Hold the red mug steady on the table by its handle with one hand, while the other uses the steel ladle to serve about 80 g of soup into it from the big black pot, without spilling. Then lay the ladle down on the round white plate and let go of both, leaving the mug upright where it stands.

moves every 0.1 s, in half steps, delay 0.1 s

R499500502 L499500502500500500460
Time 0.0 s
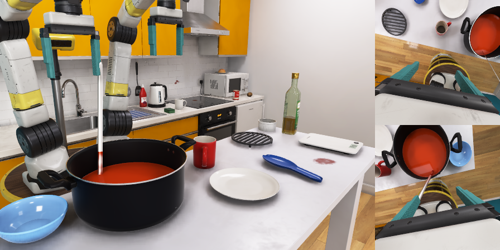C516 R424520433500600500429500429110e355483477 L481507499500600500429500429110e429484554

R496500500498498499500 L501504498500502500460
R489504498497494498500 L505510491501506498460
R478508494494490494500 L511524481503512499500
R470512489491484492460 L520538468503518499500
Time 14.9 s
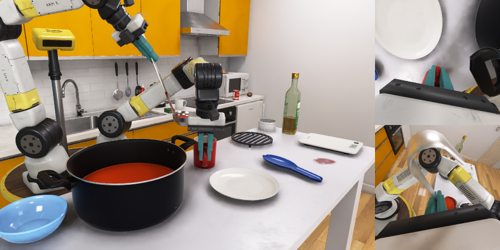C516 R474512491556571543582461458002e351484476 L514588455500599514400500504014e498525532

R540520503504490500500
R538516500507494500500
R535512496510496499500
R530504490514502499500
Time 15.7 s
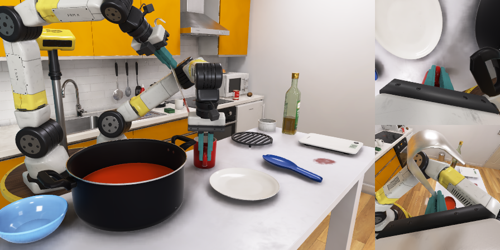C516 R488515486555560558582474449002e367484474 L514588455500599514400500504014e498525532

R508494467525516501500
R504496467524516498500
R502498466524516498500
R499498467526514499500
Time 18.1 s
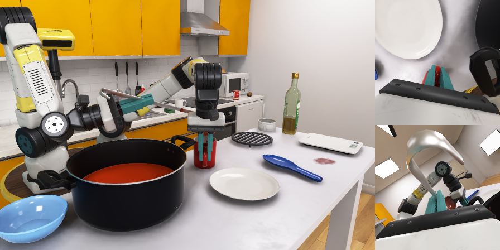C516 R473538450591475531540547421002e370486464 L514588455501599514400500504014e498525532

hold
hold
R497498501501502498500
hold
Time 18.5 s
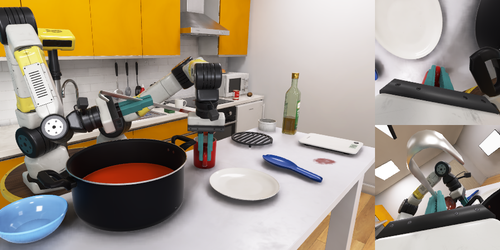C516 R473538450592474531540547421002e370486464 L514588455501599514400500504014e498525532

hold
hold
hold
hold
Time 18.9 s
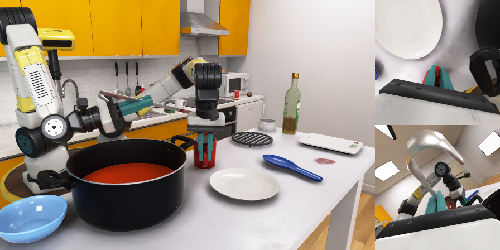C516 R473538450592474531539547421002e370486464 L514588455501599514400500504014e498525532

hold
hold
hold
hold
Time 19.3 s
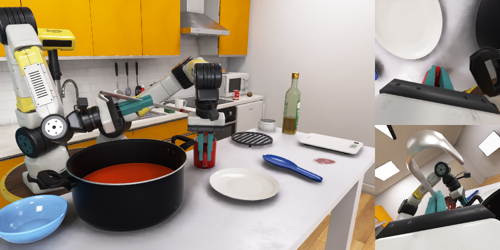C516 R473538450592474531539547421002e370486464 L514588455501599514400500504014e498525532

hold
hold
hold
hold
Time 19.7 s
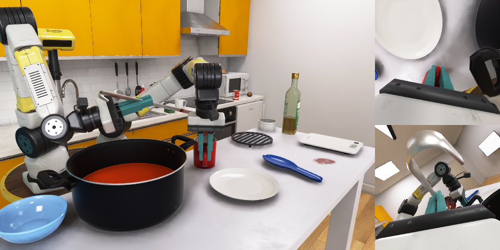C516 R473538450592474531539547421002e370486464 L514588455501599514400500504014e498525532

hold
hold
hold
hold
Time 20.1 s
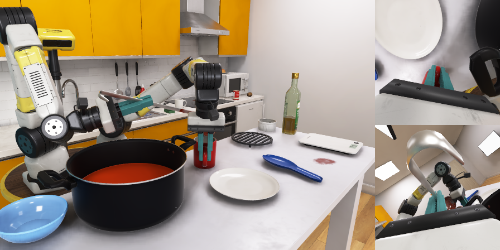C516 R473538450592474531539547421002e370486464 L514588455501599514400500504014e498525532

hold
hold
hold
hold
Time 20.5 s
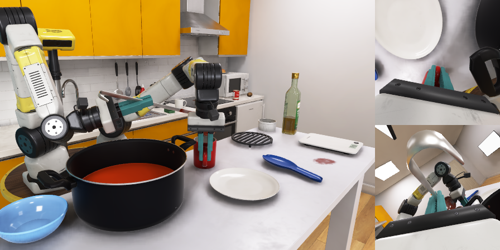C516 R473538450592474531539547421002e370486464 L514588455501599514400500504014e498525532

hold
hold
hold
L497498501500500500536
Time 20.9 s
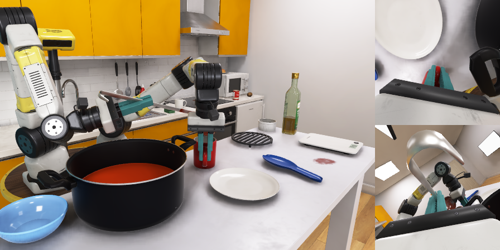C516 R473538450592474531539547421002e370486464 L514588455501599514400500504014e498525532

hold
hold
hold
hold
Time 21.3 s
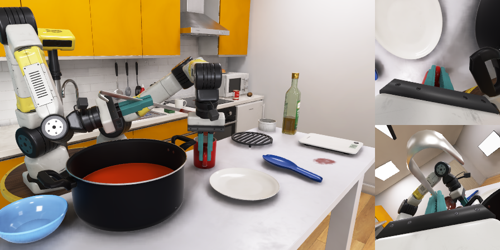C516 R473538450592474531539547421002e370486464 L514588455501599514400500504016e498525532

hold
hold
hold
hold
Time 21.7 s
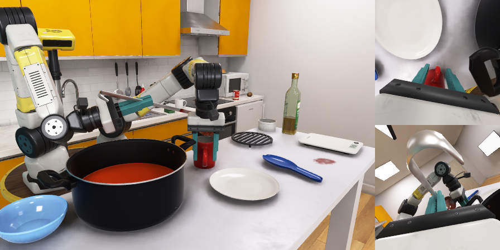C516 R473538450592474531539547421002e370486464 L514588455500599514400500504050e498525532

R501494503498498499500 L497492501
R502490504496496500500 L498482499
R509480505490494501500 L499464497
R515470507485492505500 L500448496498500499500
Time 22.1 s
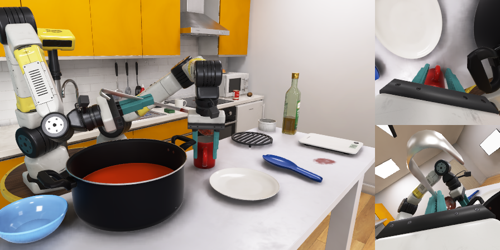C516 R474536450591477534541544420002e369485465 L514583454500599514400500504050e497523531

R519462511480488509500 L509432501495500497500e474468493
R522458513476486509500 L518418504492498498500
R526456516475486510500 L530414511489496495500
R527456517475488510500 L541416518484496492500
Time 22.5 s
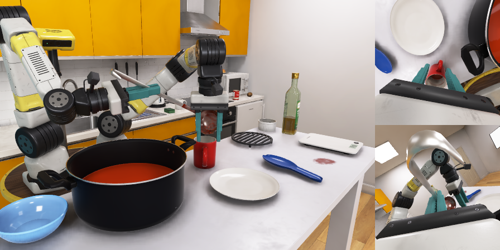C516 R480528453588492547546534418002e363484469 L518567455502600508400502503050e491516532

R527456521474488508500 L547416524481496493500
R528456519474488508500 L548414525481496493500e490486524
R529458518473490509500 L549418527481496493500e493490524
R529460513470494510500 L550426530482496491500e493490524
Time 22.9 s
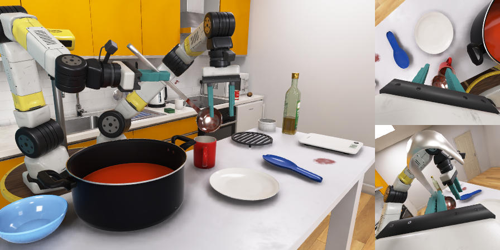C516 R486519457583511554552521417002e362484470 L529548460507599493400507499050e488512539

R529462510469496509500 L551442540482496491500
R528464508470498507500 L553460551484496492500
R530468509468500506500 L557478565485496493500
R532472510467498508500 L558494575486496496500e503510565
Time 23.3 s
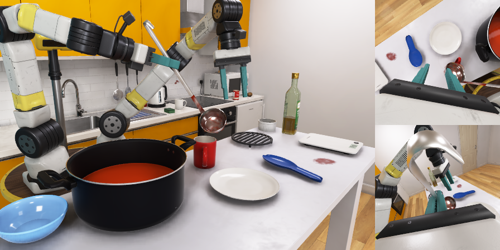C516 R493513458581529552552506415002e363484471 L540539469513598482401512495050e487510546

R530480511467498508500 L557502579486496496500e505516569
R530488511467498508500 L557506579487496494500e504518566
R529492513469498509500 L557504579487496494500e503518560
R529500513469498509500 L557504579487496494500e503522556
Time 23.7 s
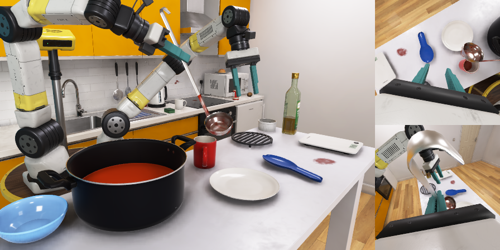C516 R501509461576550541554486417002e370484471 L555540489517594471402515491050e486513565

R531506514467498508500 L557504579487496494500e507524551
R529510513467496508500 L557504579487498494500e507526546
R528514512467496508500 L557502579487498494500e508528540
R528518512469498509500 L555504578487496494500e511530535
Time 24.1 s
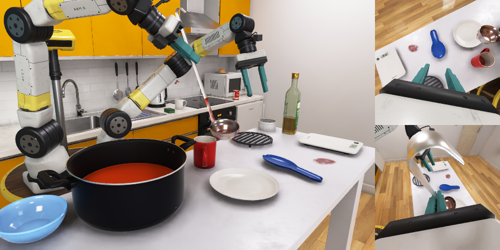C516 R508512464571565528558470424002e378485473 L568541507522590462402518487050e487519576

R528522512468498511500 L552504572487496494500e513530529
R526526511466496510500 L546502563489496495500e512526519
R525528508466496510500e548508525 L532500548493498496500e511520509
R525530506468498511500 L519500530497498498500
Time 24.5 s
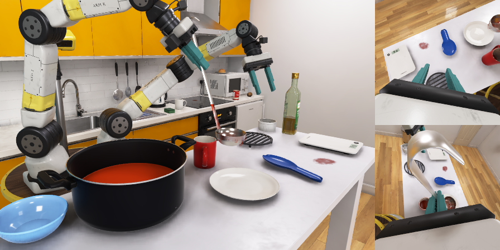C516 R515518466564576511563457435002e387486477 L579542521525586455403520483050e489524581

R524536507466496510500 L508500517498498499500
R523540505467496508500
R523544509468498511500 L496496500
R523548512467498513500
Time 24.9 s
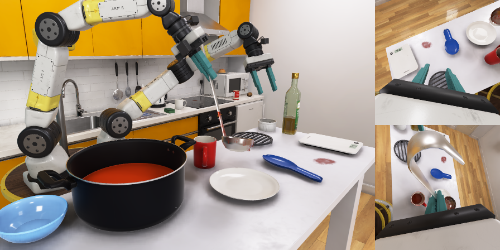C516 R521527468557582492568447449002e396488483 L580542523526585455404520482050e490525581

R524552519468498514500
R523556523470498515500
R522560525469498516500
R520562524467496515500
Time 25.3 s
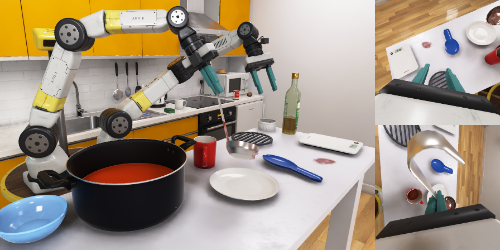C516 R527540473547584472575445463002e407493492 L580542523526585455404520482050e490525581

R520564521467496515500
R518568520469498516500
R517570518469498516500
R515570514469498516500
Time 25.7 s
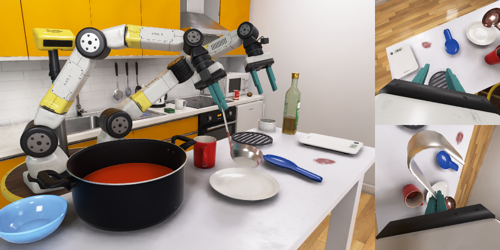C516 R532555477538580453583448478002e418500503 L580542523526585455404520482050e490525581

R513570510467498515500e556556558
R512570507467498515500e554560558
R510570506469498516500
R507570500469498516500
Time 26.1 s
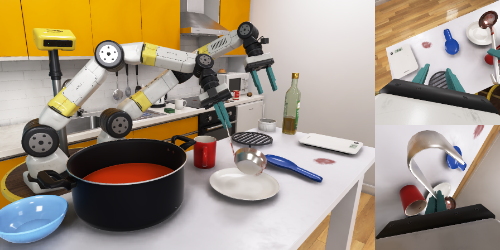C516 R536572479529571436589456491002e429512514 L580542523526585455404520482050e490525581

R505568499470498515500
R504562498476498513500
R501550498483498508500
R498540496490498505500
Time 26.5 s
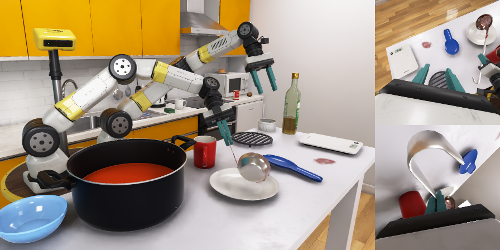C516 R537586478523561424593464499002e436523522 L580542523526585455404520482050e490525581

R497532498495500501500
R496526500
R497516501497500501500
R497508501
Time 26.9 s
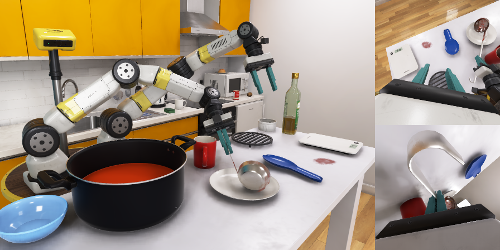C516 R537592478522559423594465500002e437526523 L580542523526585455404520482050e490525581

hold
R496500500
hold
hold
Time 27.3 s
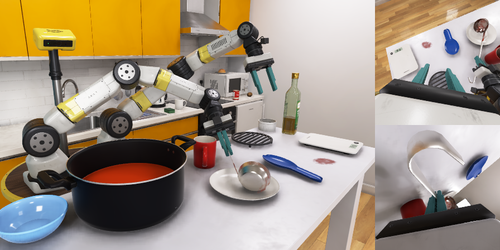C516 R537592478522559422594465501002e438527523 L580542523526585455404520482050e490525581

hold
hold
hold
R495498497 L494498499
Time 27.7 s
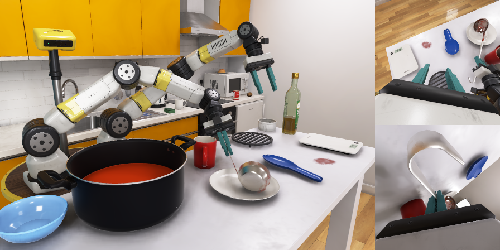C516 R537592478522559422594465501002e438527523 L580542523526585455404520482050e490525581

hold
L494496499
hold
hold
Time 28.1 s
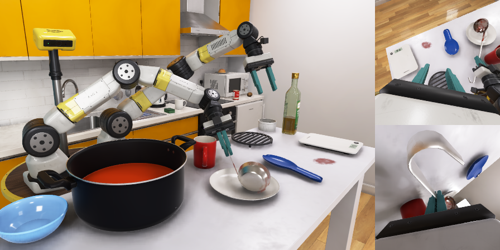C516 R537592478522559422594465501002e437526523 L580542522526585455404520482050e489525581

hold
hold
hold
hold
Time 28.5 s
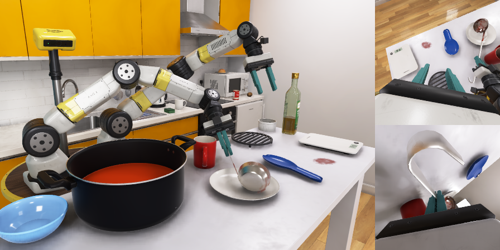C516 R537592478522559422594465501002e437526523 L580542522526585455404520482050e489525581

hold
hold
hold
hold
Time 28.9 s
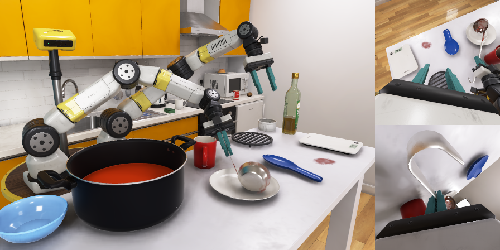C516 R537592478522559422594465501002e437526523 L580542522526585455404520482050e489525581

hold
R496498500500500500528
hold
hold
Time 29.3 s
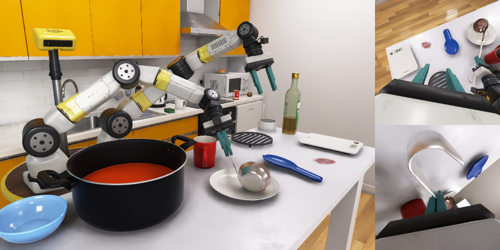C516 R537592478522559422594465501002e437526523 L580542522526585455404520482050e489525581

hold
hold
hold
hold
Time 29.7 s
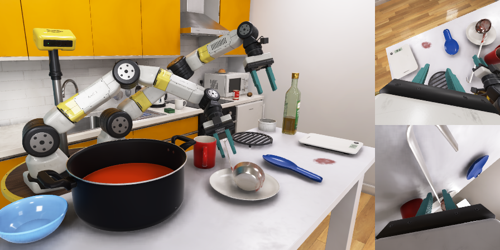C516 R537592478522559422594465501030e437526523 L580542522526585455404520482050e489525581

R496494502
R496486507
R493472515
R491458523500500500520
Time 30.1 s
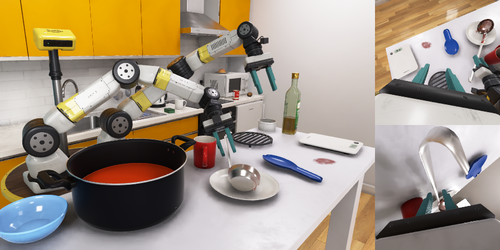C516 R537590479522559422594465501030e437525524 L580542522526585455404520482050e489525581

R489442530
R486428534
R487422532
R488424528
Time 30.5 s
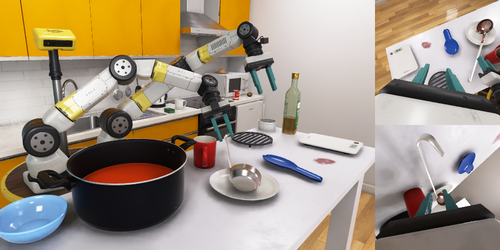C516 R535575486522559422594465501050e433521524 L580542522526585455404520482050e489525581

R489440522
R492460516
R495478509
hold
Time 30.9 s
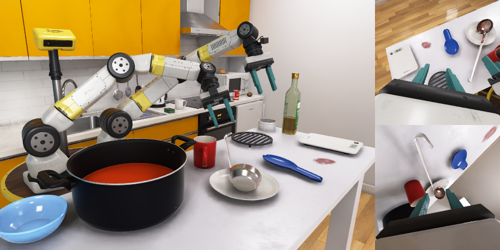C516 R534566490522559422594466501050e432520524 L580542522526585455404520482050e489525581

R496496500
hold
hold
hold
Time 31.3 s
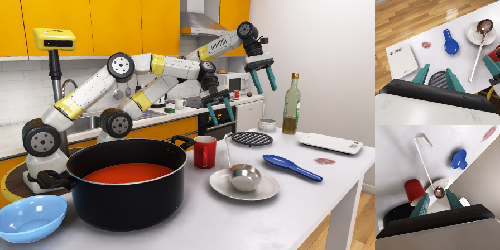C516 R534565490522559422594465501050e432520524 L580542522526585455404520482050e489525581

hold
hold
hold
hold
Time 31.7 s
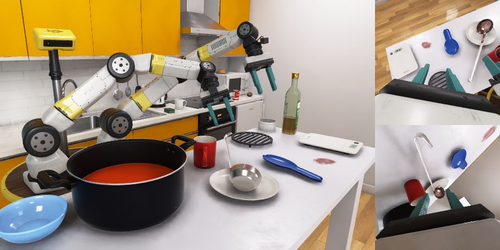C516 R534565490522559422594465501050e432520524 L580542522526585455404520482050e489525581

hold
hold
hold
hold
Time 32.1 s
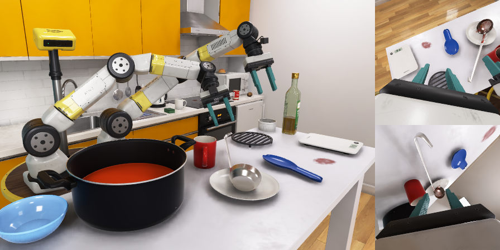C516 R534565490522559422594465501050e432520524 L580542522526585455404520482050e489525581

hold
hold
hold
hold
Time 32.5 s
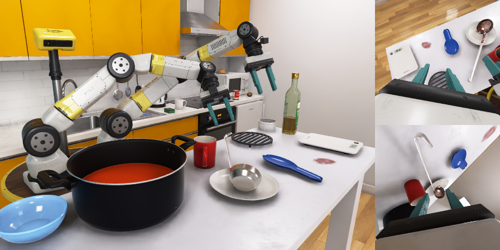C516 R534565490522559422594465501050e432520524 L580542522526585455404520482050e489525581

done
